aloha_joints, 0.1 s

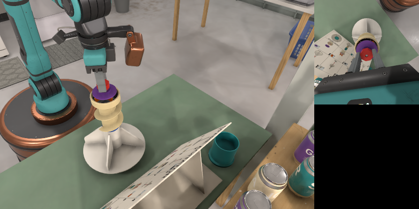R joints 13 6 86 0 88 -54, 702 -146 333, 0 0 -100, -66 75 0, 33. Base. Camera 1092 -475 724, -39 61 -69, 84 55 2
[0.223, 0.102, 1.493, -0.003, 1.542, -0.941, 0.30, 0.000, 0.000, 0.000]

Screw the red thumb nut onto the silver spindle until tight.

[0.225, 0.104, 1.491, 0.005, 1.543, -0.298, 0.27, 0.000, 0.000, 0.000]
